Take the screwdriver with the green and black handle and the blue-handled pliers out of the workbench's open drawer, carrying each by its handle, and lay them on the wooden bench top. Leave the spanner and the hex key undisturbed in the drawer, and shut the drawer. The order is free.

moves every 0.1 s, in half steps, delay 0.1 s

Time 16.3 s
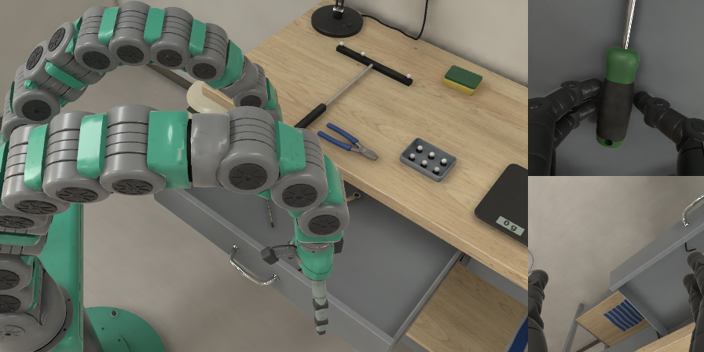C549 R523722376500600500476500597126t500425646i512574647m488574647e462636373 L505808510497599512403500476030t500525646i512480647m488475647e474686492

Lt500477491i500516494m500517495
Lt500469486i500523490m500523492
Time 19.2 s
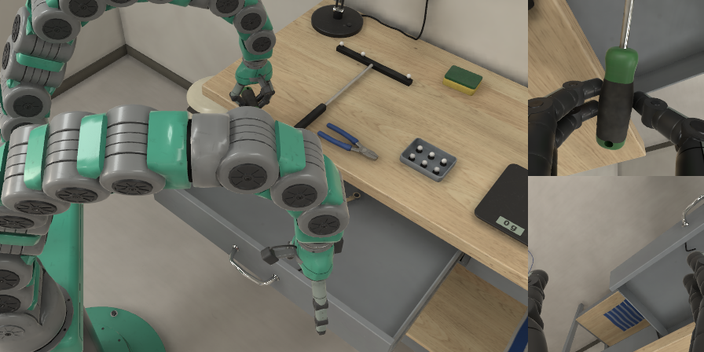C549 R523722376500600500476500597126t500425646i512574647m488574647e462636373 L496756535495599511409500460025t500522645i512481647m488478646e451650507

L491500601500474500500
L491502601501474498500
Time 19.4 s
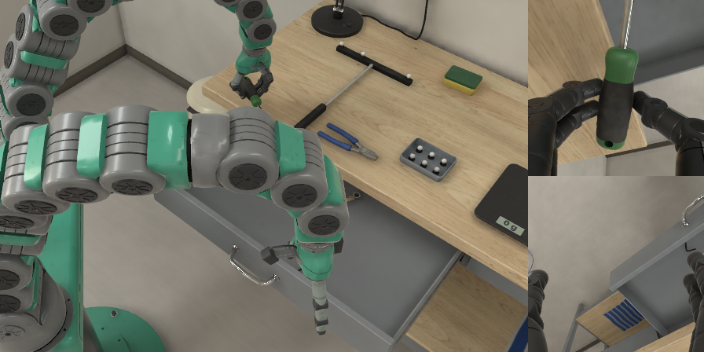C549 R523722376500600500476500597126t500425646i512574647m488574647e462636373 L495756546494599510413499451025t500522645i512481647m488478646e451651515

L491506598503474499500
L492526585503474499500
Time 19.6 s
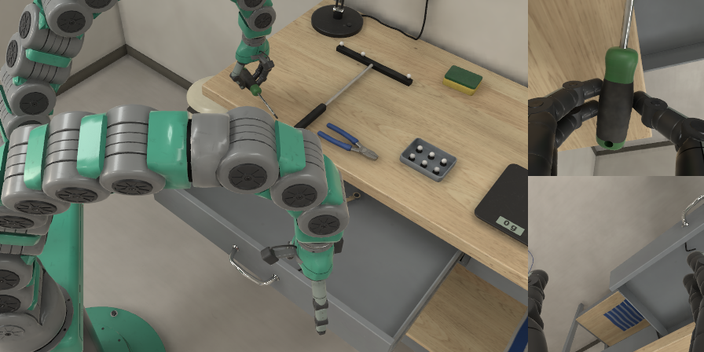C549 R523722376500600500476500597126t500425646i512574647m488574647e462636373 L494756557493599509418500442025t500522645i512481647m488478646e452653523

L494548567502478501500
L494558539500486500500
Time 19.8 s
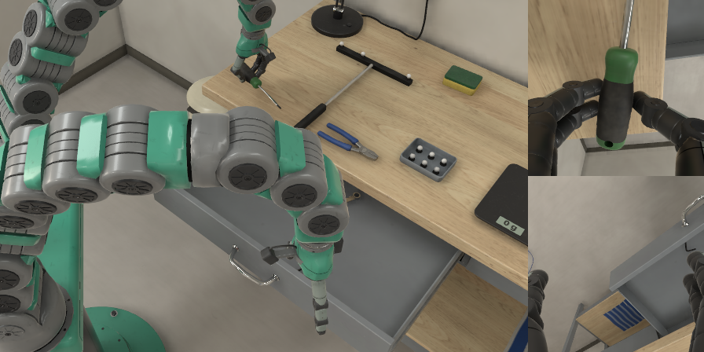C549 R523722376500600500476500597126t500425646i512574647m488574647e462636373 L493760566492599509424500435025t500522645i512481647m488478646e452655531

L497552512
L499538502
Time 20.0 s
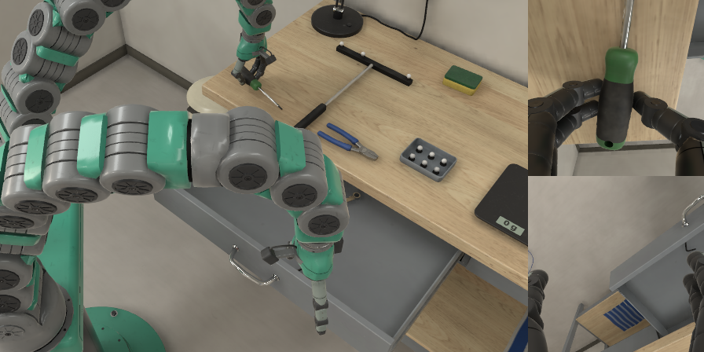C549 R523722376500600500476500597126t500425646i512574647m488574647e462636373 L493766569491599508427499432025t500522645i512481647m488478646e454660536

L500522500t500478491i500518493m500517495
L500510500t500492498i500506498m500506499
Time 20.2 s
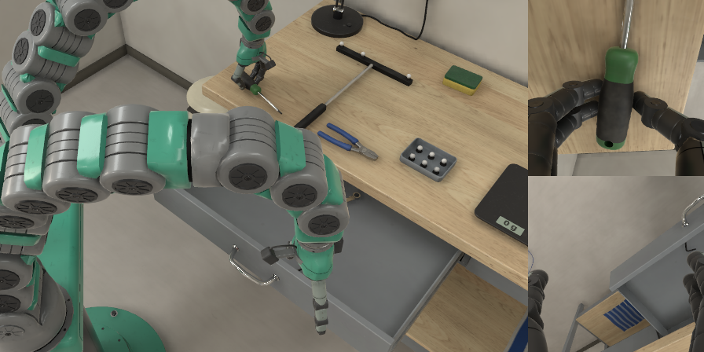C549 R523722376500600500476500597126t500425646i512574647m488574647e462636373 L493770569492599508427500432025t500522645i512481647m488478646e455662536

Lt500501500i500499500m500499500
Lt500501500i500499500m500499500
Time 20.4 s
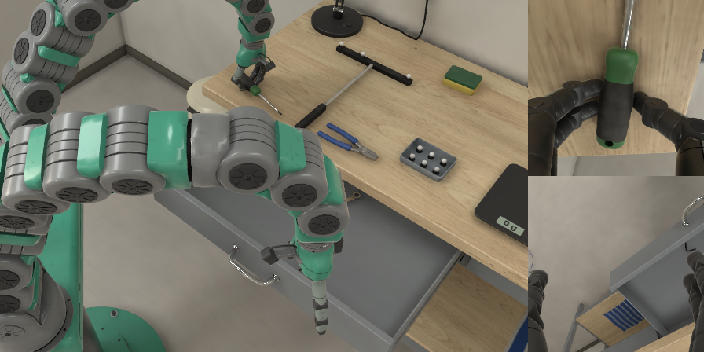C549 R523722376500600500476500597126t500425646i512574647m488574647e462636373 L493770569492599509427500432026t500523645i512481647m488478646e456663536

Lt500501500i500498500m500498500
Lt500501500i500498500m500498500
Lt500504500i500493500m500495500
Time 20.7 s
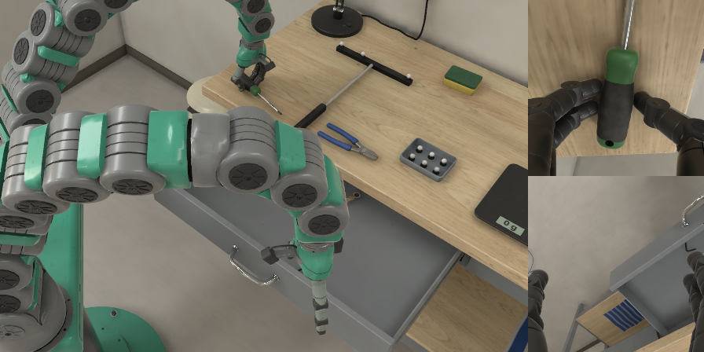C549 R523722376500600500476500597126t500425646i512574647m488574647e462636374 L493770569492599509427500432030t500525645i512480647m488476646e456663536

Lt500506500i500491500m500496500
Lt500504500i500491500m500498500
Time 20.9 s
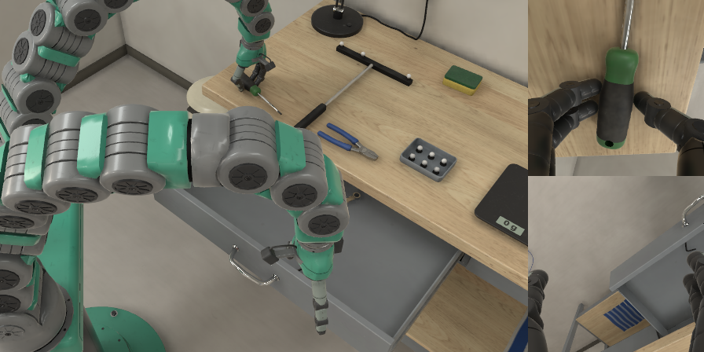C549 R523722376500600500476500597126t500425646i512574647m488574647e462636373 L493770569492599509427500432032t500526645i512478646m488474646e456663536

Lt500501500i500493500
Li500495500
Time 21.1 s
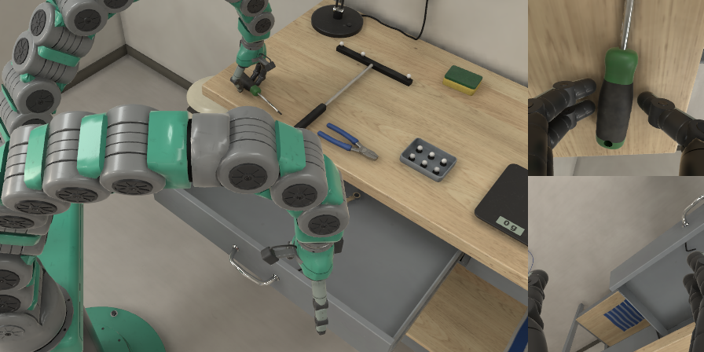C549 R523722376500600500476500597126t500425646i512574647m488574647e462636373 L493770569492599509427500432040t500530646i512472646m488472647e456663536

hold
hold
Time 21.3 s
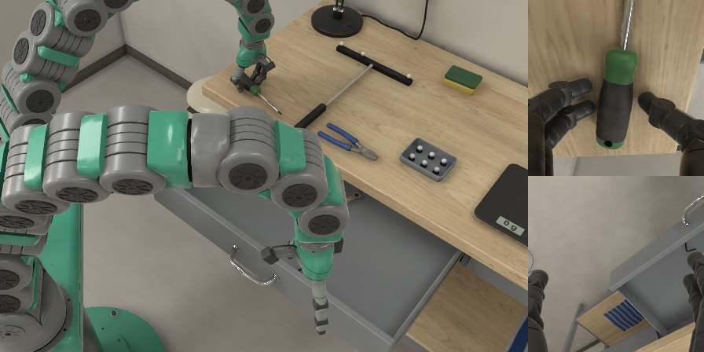C549 R523722376500600500476500597126t500425646i512574647m488574647e462636373 L493770569492599509427500432041t500529646i512469646m488472647e456663536

R493512512500496500500 L500482500t500506500i500493500m500493500
R482528524500490500500 L498462499i500492500
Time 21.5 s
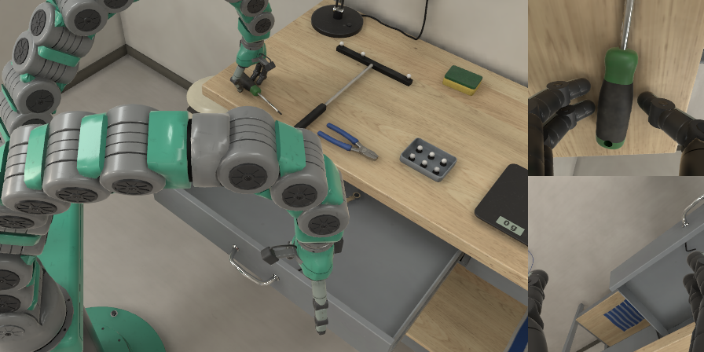C549 R523722376500600500476500597126t500425646i512574647m488574647e462636374 L493770569492599509427500432042t500529646i512468646m488472647e456663536

R473544540500484500500 L493438496i500497500
R465556552500480500500 L486422492497500498500i500501500
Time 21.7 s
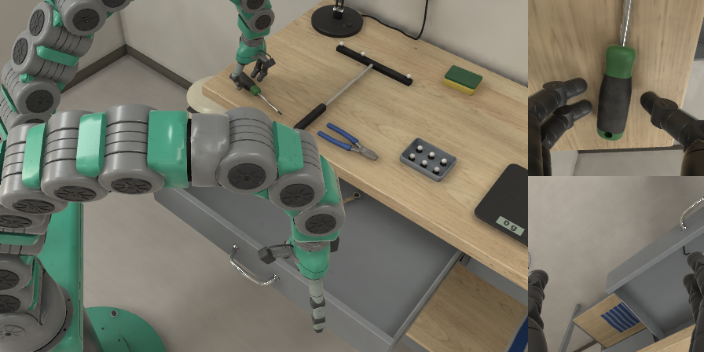C549 R521725379500600500473500596126t500425646i512574647m488574647e461636374 L493766569492599509427500432050t500533646i512464646m488468647e454661536

R460566560500478500500 L468418480494500494500i500503500
R458566563502476501500 L448426470493500493500
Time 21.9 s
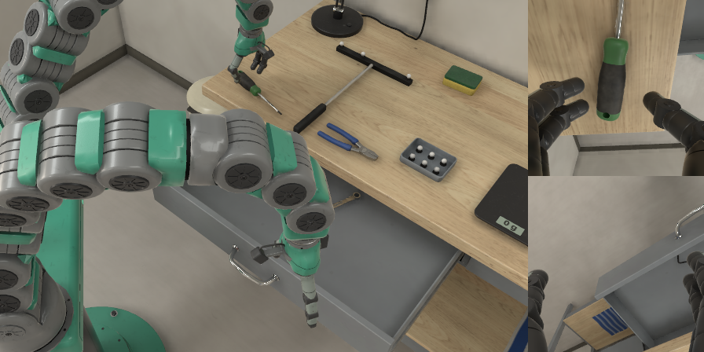C549 R518731384500600499466501594126t500425646i512574647m488574647e460637377 L492758568493599508427500432053t500535646i512463646m488466646e451655534

R458568563503476499500 L440434465490500494500
R455572561502476501500 L441440466490500494500
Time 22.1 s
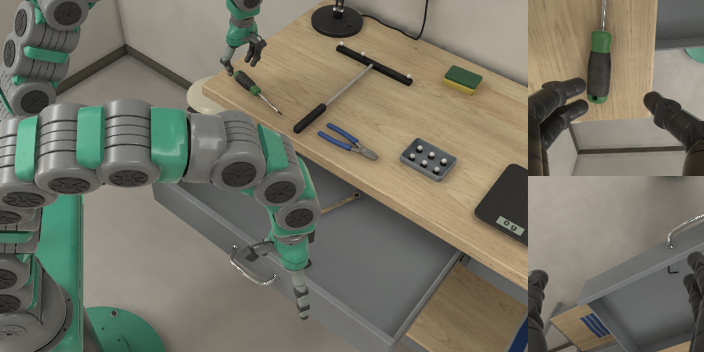C549 R514739391500600499458501591126t500425646i512574647m488574647e459639380 L486750565496600506427501432053t500535646i512465646m488466646e443648532

R458572559502476501500 L454456471492500497500
R462576557503476499500 L469472481494500499500
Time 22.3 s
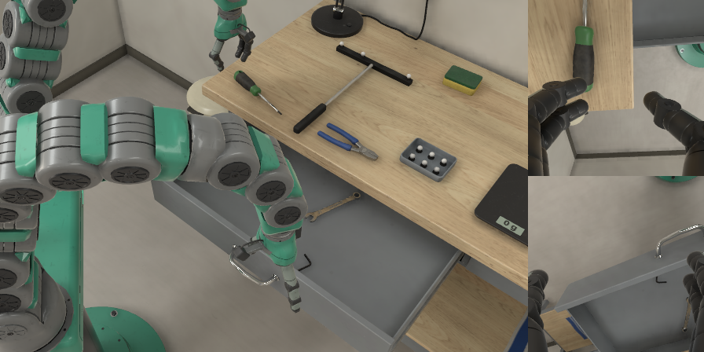C549 R509746398500600499450501586126t500425646i512574647m488574647e458641383 L480744562500600503427501432053t500535646i512465646m488466646e434642531

R467580550501476498500 L485486490
R471588543500476500500
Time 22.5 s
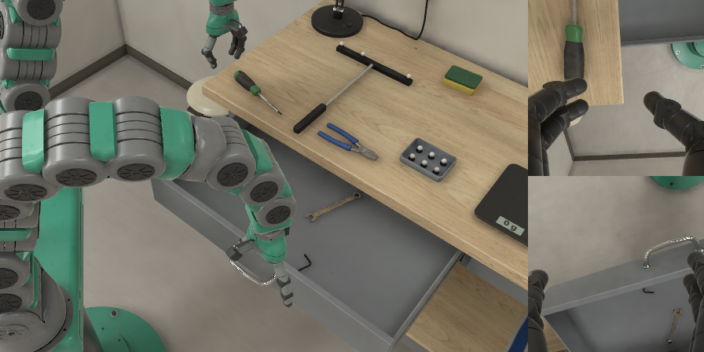C549 R505755404500600500442500582126t500425646i512574647m488574647e459644387 L477740559500600501427501432053t500535646i512465646m488466646e430639530

R480594532502476501500
R483598523502476501500
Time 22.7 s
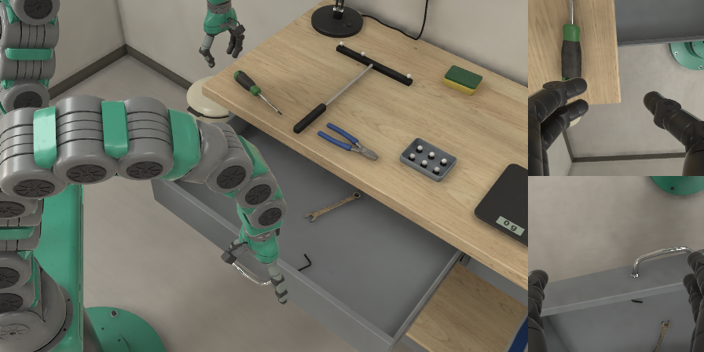C549 R502764408500600499435501576126t500425646i512574647m488574647e461649391 L476740559500600500427501432053t500535646i512465646m488466646e429639530

R493598512501480498500
R498600503501484498500
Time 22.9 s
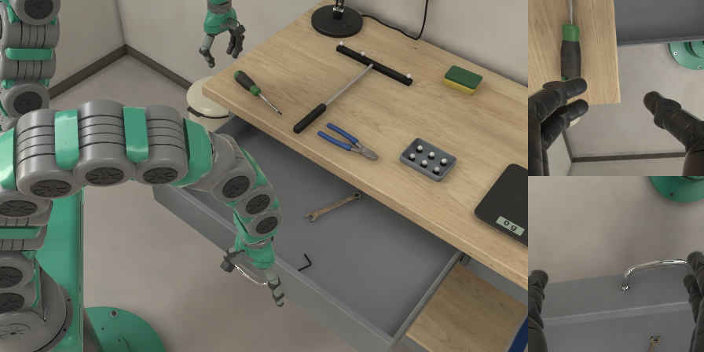C549 R499775411499600499428500570126t500425646i512574647m488574647e466655394 L476740559500600500427500432053t500535646i512465646m488466646e429639530

R498600499
R500592500
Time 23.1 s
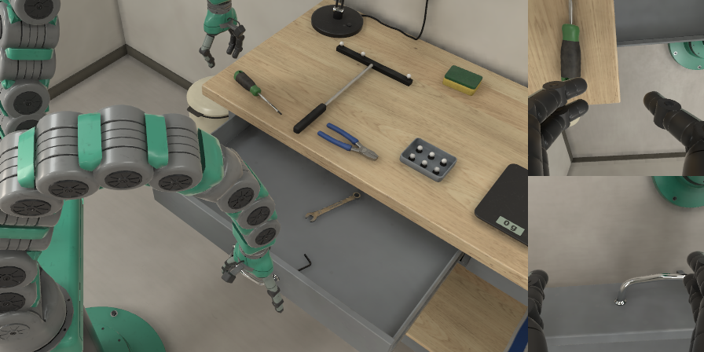C549 R499786412499600499424500565126t500425646i512574647m488574647e471662396 L476740559500600500427500432053t500535646i512465646m488466646e429639530

R501572498
R502546497501500498500
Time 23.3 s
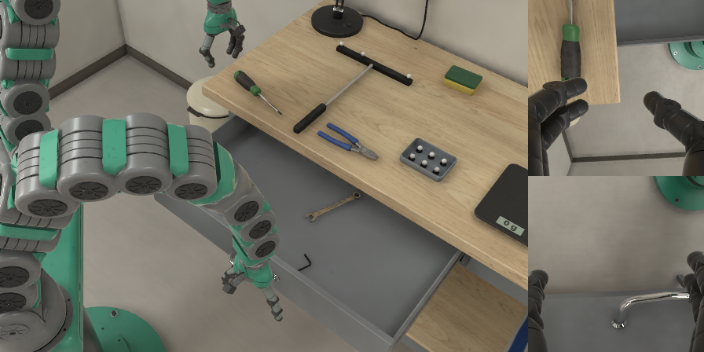C549 R499796412499600499424500564126t500425646i512574647m488574647e476669398 L476740559500600500427500432053t500535646i512465646m488466646e429639530

R506522499 L498500499
hold
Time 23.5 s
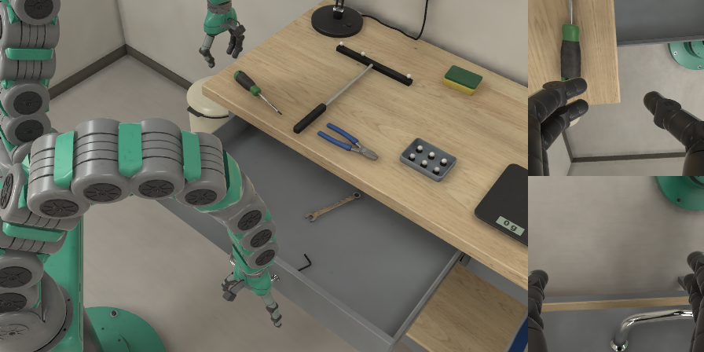C549 R499801412499600500423500564126t500425646i512574647m488574647e478673399 L476740559500600500427500432053t500535646i512465646m488466646e429639530

hold
hold
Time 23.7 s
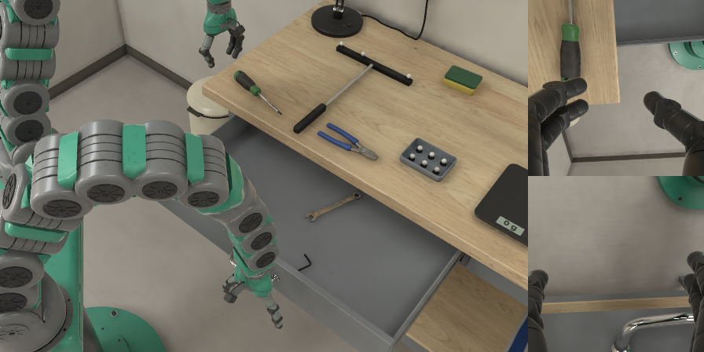C549 R499802412500600500423500564126t500425646i512574647m488574647e479674399 L476740559500600500427500432053t500535646i512465646m488466646e429639530

R508500510
R516500520
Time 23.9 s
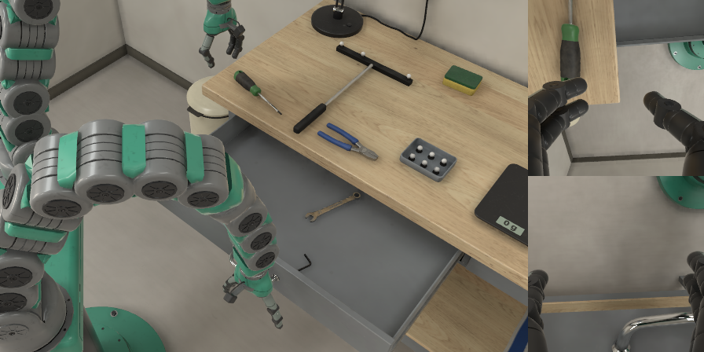C549 R499802412500600500424500564126t500425646i512574647m488574647e479674399 L476740559500600500427500432053t500535646i512465646m488466646e429639530

R522502525501500498500
R525502532504500498500
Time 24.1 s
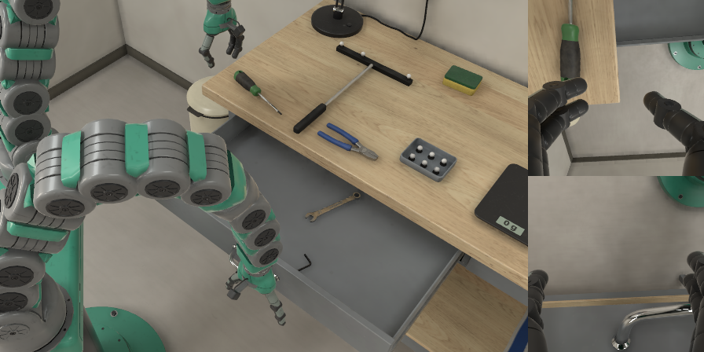C549 R502802414500600500424500564126t500425646i512574647m488574647e479675400 L476740559500600500427500432053t500535646i512465646m488466646e429639530

R529502540505500496500
R542500550507502493500
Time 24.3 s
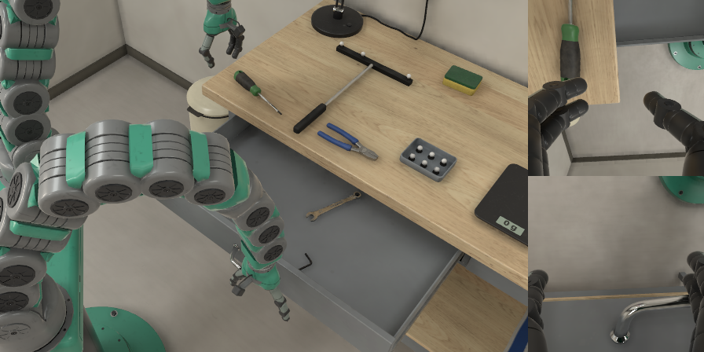C549 R504803418500600501423499564126t500425646i512574647m488573647e481675402 L476740559500600500427500432053t500535646i512465646m488466646e429639530

R550500560508502491500 L500500500
R558500569511502490500
